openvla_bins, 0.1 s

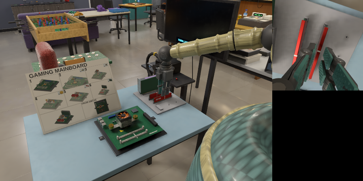R 161 6 1162, 0 87 49, 51 42 -75, 18. Base. Camera 651, -1 -87 -49

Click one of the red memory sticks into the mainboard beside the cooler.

128 133 131 128 128 128 41 128 128 128
